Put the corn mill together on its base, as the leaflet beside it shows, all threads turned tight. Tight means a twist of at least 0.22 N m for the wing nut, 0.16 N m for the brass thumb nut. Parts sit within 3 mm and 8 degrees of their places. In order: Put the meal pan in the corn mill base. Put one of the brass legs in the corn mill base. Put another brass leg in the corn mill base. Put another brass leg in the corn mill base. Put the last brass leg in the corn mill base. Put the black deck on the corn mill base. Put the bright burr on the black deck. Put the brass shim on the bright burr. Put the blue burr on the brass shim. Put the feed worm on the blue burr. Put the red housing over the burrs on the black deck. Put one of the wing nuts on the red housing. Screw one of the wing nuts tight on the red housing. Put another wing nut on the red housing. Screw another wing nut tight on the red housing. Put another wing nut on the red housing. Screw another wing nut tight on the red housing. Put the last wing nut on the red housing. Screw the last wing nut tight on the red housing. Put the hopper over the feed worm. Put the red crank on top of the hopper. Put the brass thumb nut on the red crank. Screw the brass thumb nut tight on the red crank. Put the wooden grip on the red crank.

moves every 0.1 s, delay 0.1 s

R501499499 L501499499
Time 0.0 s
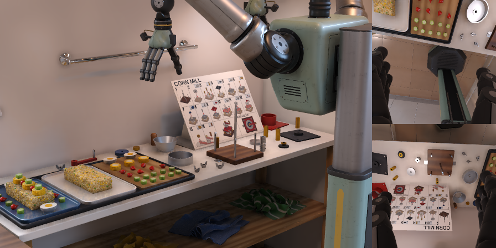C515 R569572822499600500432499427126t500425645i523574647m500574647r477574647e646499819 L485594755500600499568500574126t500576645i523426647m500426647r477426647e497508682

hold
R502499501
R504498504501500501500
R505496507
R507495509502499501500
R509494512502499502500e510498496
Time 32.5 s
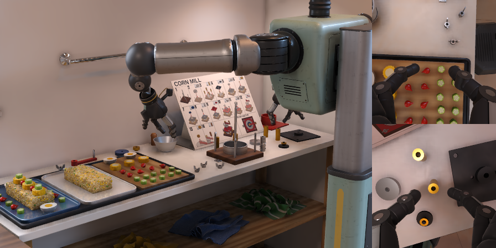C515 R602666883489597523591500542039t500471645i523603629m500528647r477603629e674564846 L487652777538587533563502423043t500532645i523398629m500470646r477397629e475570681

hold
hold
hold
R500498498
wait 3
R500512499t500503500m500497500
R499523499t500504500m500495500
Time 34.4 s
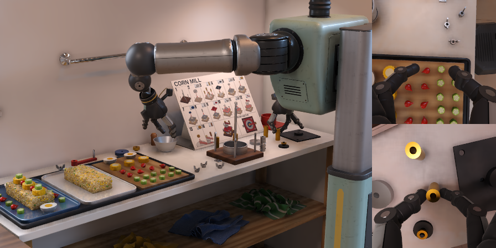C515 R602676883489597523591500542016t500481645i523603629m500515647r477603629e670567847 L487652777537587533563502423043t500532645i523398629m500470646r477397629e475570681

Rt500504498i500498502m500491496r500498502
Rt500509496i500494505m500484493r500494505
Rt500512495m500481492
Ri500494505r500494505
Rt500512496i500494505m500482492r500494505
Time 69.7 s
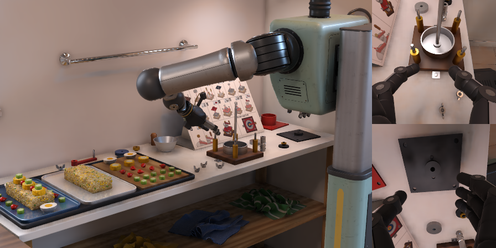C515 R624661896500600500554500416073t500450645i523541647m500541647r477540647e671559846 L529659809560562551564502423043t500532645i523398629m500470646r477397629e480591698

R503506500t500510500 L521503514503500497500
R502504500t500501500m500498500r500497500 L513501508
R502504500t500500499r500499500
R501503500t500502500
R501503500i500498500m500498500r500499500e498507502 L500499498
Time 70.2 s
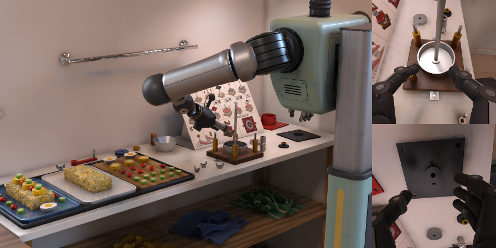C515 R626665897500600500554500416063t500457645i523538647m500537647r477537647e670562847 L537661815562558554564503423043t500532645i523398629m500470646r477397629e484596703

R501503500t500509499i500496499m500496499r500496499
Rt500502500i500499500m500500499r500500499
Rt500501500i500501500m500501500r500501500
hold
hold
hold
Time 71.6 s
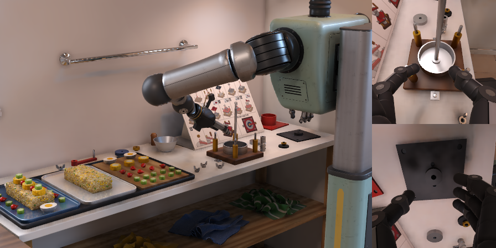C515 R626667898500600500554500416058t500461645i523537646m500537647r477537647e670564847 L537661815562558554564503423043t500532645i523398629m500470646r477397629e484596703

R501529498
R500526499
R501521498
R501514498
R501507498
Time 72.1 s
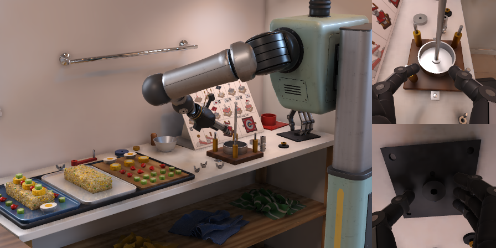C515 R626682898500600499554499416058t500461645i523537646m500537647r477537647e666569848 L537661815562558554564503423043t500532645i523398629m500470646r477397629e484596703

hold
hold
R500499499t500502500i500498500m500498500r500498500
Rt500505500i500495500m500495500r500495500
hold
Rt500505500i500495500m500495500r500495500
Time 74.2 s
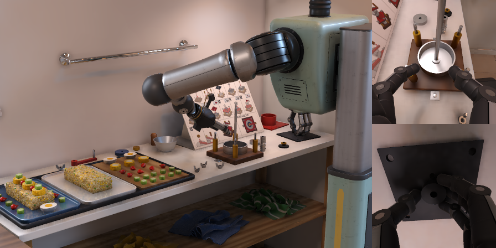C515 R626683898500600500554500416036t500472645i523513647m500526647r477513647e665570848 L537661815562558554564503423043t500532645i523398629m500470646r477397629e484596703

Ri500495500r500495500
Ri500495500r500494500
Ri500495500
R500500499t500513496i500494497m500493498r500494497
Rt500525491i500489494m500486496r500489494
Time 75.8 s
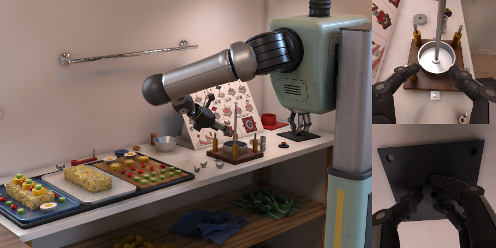C515 R626683898500600500554500416032t500475644i523505645m500524646r477504645e665570848 L537661815562558554564503423043t500532645i523398629m500470646r477397629e484596703

R500496498 L505501493
R500495498 L504500495
R500493499m500479493
R499491499
R499490499 L500499498
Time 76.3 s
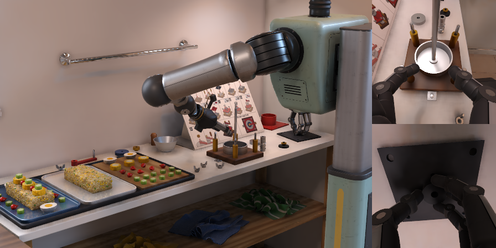C515 R626682898500600499554499416032t500476644i523505646m500525647r477504646e666570848 L539661814562558554564503423043t500532645i523398629m500470646r477397629e484597702

R499488499
R499483498
R496474495501498500500
R491468490500495500500
R480466481500488500500
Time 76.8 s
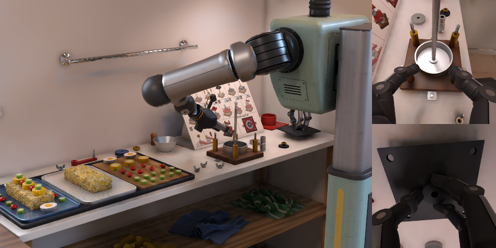C515 R625674897500600500556500417032t500476644i523505646m500525647r477504646e668567847 L539661814562558553564503423043t500532645i523398629m500470646r477397629e484597702

R471467473500481500500
R468470469500477500500e494486501
R469473470500476500500
R471474472500475500500
R473475474499475500500
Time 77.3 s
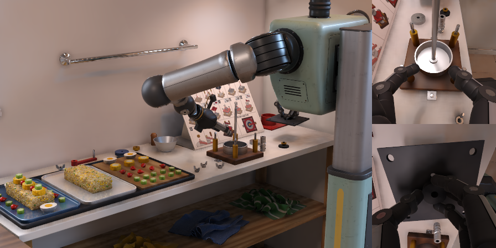C515 R608658881500600501586500449032t500476644i523505646m500525647r477504646e668560847 L538661814562558554564503423043t500532645i523398629m500470646r477397629e484597702

R475477475499475500500
R475478476500475500500i500486494m500478492
R475478475500475500500
R475478475499475500500
R475477476499475501500e481486502
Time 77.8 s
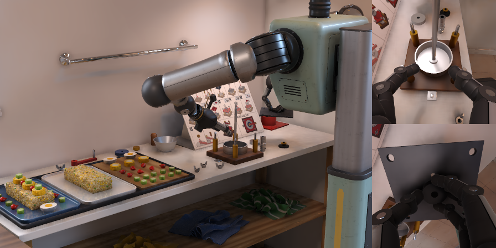C515 R596649870500600500599500490031t500476644i523505646m500525647r477504646e663556848 L539661814562558554564503423043t500532645i523398629m500470646r477397629e484597702

R475477476500476501500e480484502 Le499496503
R474477475500475500500e476478500
R473476474500475500500e473476499
R471474472500475500500e473481499
R470473470500476500500e472482498
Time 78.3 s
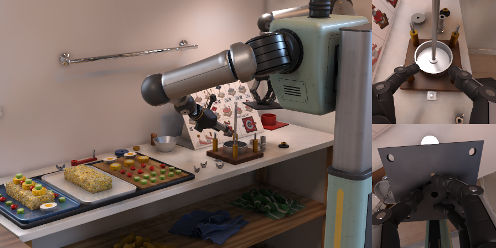C515 R581638856500600500593500537031t500476644i523505646m500525647r477504646e652546849 L539661814562558554564503423043t500532645i523398629m500470646r477397629e483596702

R472475472500480500500e470476494
R474477475500484500500e472475492
R481482481500489500500e479483494
R488487487499494501500i500486493r500488494e486491496
R494492493499497501500
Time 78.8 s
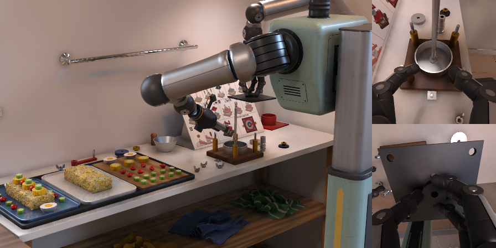C515 R568628844501600500577499564031t500476644i523505646m500525647r477504646e639535846 L538661814562558554564503423043t500532645i523398629m500470646r477397629e483596702

R498495497
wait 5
Rm500477491 L501499498
hold
L500499498
hold
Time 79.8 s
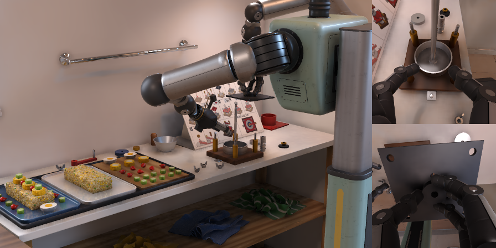C515 R566627843500600499576501565031t500476644i523505646m500525647r477504646e638534845 L539661814562558554564503423043t500532645i523398629m500470646r477397629e483596702

hold
R493496490501500500500
R485497481
R479497475502499499500
R477497474
R478498474502500499500
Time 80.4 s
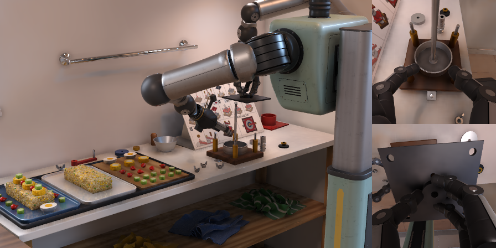C515 R561627837500600501575499566031t500476644i523505646m500525647r477504646e631533844 L539661814562558554564503423043t500532645i523398629m500470646r477397629e483596702

R480498475
R486499482501500500500
R492501488
R497503494e490501497
R499503498r500489495e495501499
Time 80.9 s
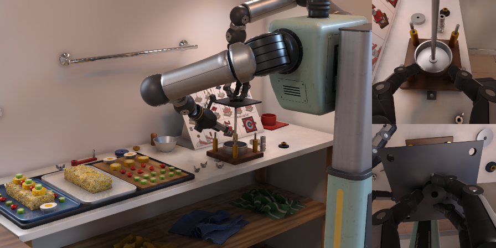C515 R551629826502600503575497566031t500476644i523505646m500525647r477504646e618533841 L538661813562558554564503423043t500532645i523398629m500470646r477397629e483596702

R501503500e497502500
R502502500e497502500
R501500499
hold
hold
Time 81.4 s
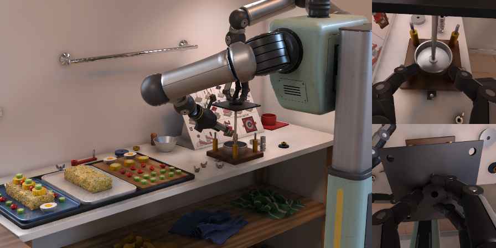C515 R551632826502600503575497566031t500476644i523505646m500525647r477505646e617534842 L539661813562558554564503423043t500532645i523398629m500470646r477397629e483596702

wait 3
R502496499
hold
hold
R501497498
hold
R500499498
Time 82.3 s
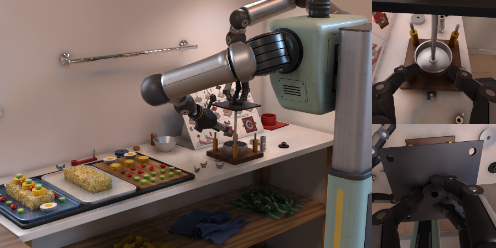C515 R551632826501600503575497566031t500476644i523505646m500525647r477505646e617534842 L539661813562558554564503423043t500532645i523398629m500470646r477397629e483596702

R500510499
R501523499
R501531499m500476490
R501532498
R501526498
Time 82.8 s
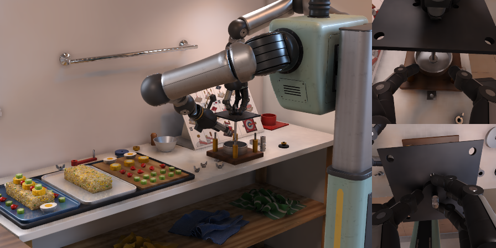C515 R551644826502600503575497566031t500476644i523505646m500525647r477505646e615539843 L538661813562558554564503423043t500532645i523398629m500470646r477397629e483596702

R501516498
R501507498
hold
hold
hold
R501498499t500516495i500493497m500487496r500494498
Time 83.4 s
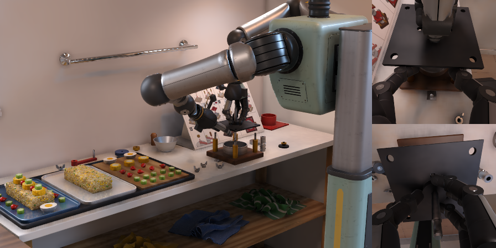C515 R551651826501600503575497566031t500476644i523505646m500525647r477505646e613545844 L539661813562558554564503423043t500532645i523398629m500470646r477397629e483596702

Rt500499500i500499500m500499500r500499500
Ri500501500m500501500r500501500
R501497498
Rt500500499i500500499m500501500r500501499
Rt500498500i500502500m500502500r500502500
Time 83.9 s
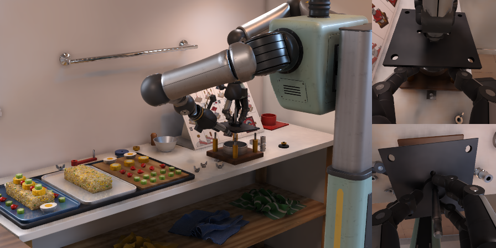C515 R551651826501600503575497566034t500475644i523507647m500526647r477506646e613545844 L538662813561558554564503423044t500532645i523398629m500470646r477397629e483596702

Rt500494500i500506499m500505500r500507500
Rt500491501i500515500m500508500r500513501
Rt500488501i500520500m500510500r500519500
Rt500490501i500519501m500508500r500520501
Rt500494500i500513500m500504500r500515500
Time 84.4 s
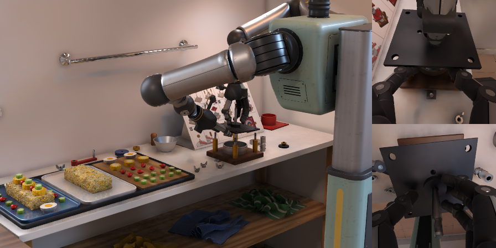C515 R551651826501600503575497566052t500465645i523523646m500535647r477521647e613545844 L538662813561558553564502423044t500532645i523398629m500470647r477397629e483596702

Rt500498500m500501500r500509500
Rm500499500
Rt500502500m500498500
Rm500497500
Rt500503500m500497500
Rt500503500m500497500 Lm500499500
R501498500
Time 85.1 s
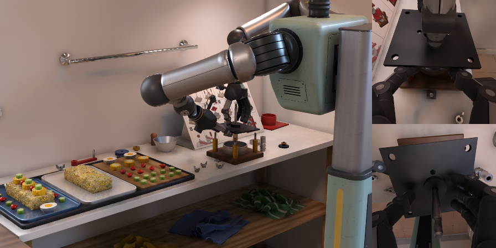C515 R551651826501600503575497566053t500463645i523533646m500535647r477533647e613545844 L538662813561558553564502423044t500532645i523398629m500470647r477397629e483596702

R499490501
R497477503
R499476514501500501500e506484497
R502486532502500502500e512491501
R510496544503500503500
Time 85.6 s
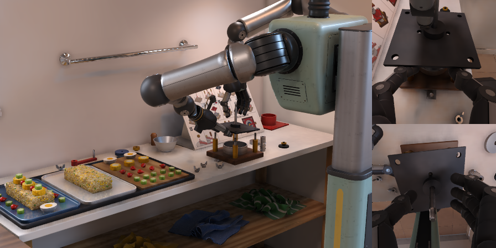C515 R550643831500600504575497566050t500465645i523533646m500533647r477533647e615540843 L538662813562558554564503423044t500532645i523398629m500470647r477397629e483596702

R521503546504500504500
R530506545504500505500 Lt500500499
R532507542504500505500
R533506541504500505500e543519509
R533506541504500505500e542519506
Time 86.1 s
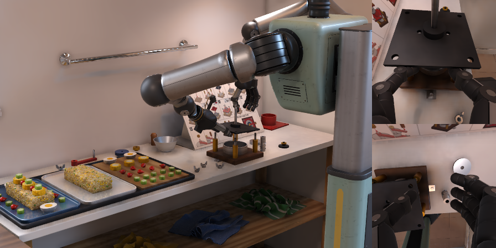C515 R563646856493599511575499566050t500465645i523533646m500533647r477533647e633543848 L538662813561558553564502423044t500532644i523398629m500470647r477397629e483596702

R534506541504500504500e542520503
R534504541505500504500e541518500
R534503538504500504500e536516498 Lt500500501
R533502535503500503500e531518497
R528501529502500502500
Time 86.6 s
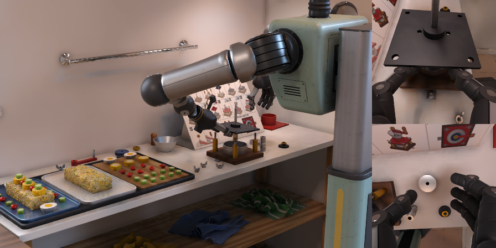C515 R581649879485597517575500566050t500465645i523533646m500533647r477533647e658553849 L538662813561558553564502423044t500532645i523398629m500470647r477397629e483596702

R521501522502500501500 Lt500499500
R512499512 Lm500499501
R506499504
hold
hold
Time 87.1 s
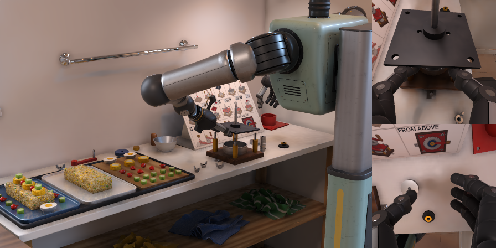C515 R588649888483597519575500566050t500465645i523533646m500533647r477533647e666557848 L538662813561558553564502423044t500532645i523398629m500470647r477397629e483596702

hold
L502497500
L502498500501501500500m500500499
L502499501
L501501501500502499500
L501501500
L502501500
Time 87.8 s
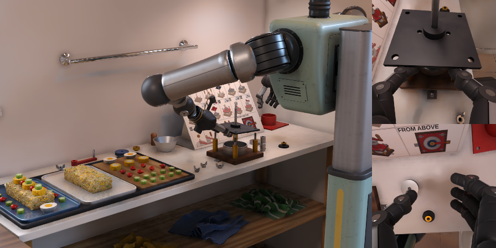C515 R588649888484597519575500566050t500465645i523533646m500533647r477533647e666557848 L538663813563557553563502422044t500532645i523398629m500470646r477397629e484597703

L502501499
hold
hold
hold
L502499500
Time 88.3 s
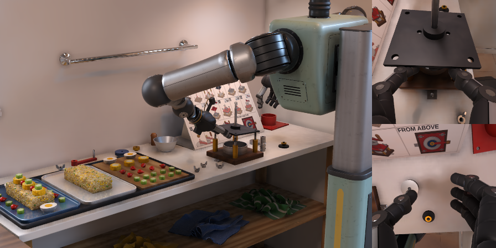C515 R588649888484597519575500566050t500465645i523533646m500533647r477533647e666557848 L538664813563557552563502422044t500532645i523398629m500470646r477397629e484597703

L501500500
L501503500m500499501
L502505500
L502507499
L501508498
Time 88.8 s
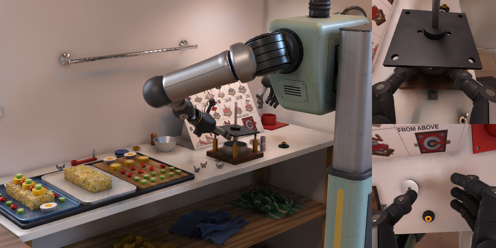C515 R589649888484597519575500566050t500465645i523533646m500533647r477533647e666557848 L538666814563557552562502422044t500532645i523398629m500470647r477397629e485598704

L501510498
L500512499
L500512499m500500499
L501511498
L500509498
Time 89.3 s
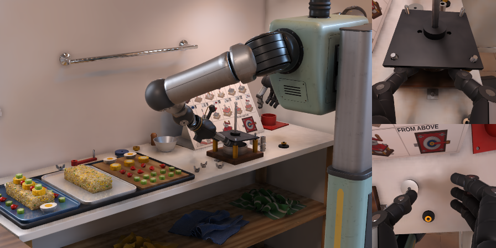C515 R589649888484597519575500566050t500465645i523533646m500533647r477533647e666557848 L538672814563557552562502422044t500531645i523398629m500470647r477397629e486601705

L500506499
L500503499m500501500
L500502499
L500501499
hold
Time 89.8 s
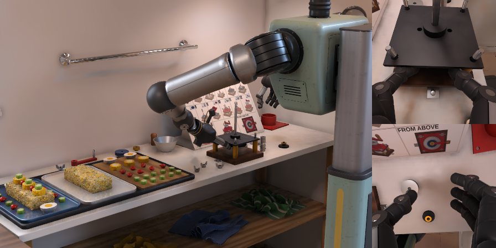C515 R589649888484597519575500566050t500465645i523533646m500533647r477533647e666557848 L538675814563557552563502422044t500531645i523398629m500470646r477397629e487603705

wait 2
Rt500498501i500504501m500502500r500504501
Rt500488503i500517502m500512502r500516501
Rt500477504i500540499m500526503r500542498
Rt500468501i500555489m500535500r500557487
Rt500471498i500550482m500529497
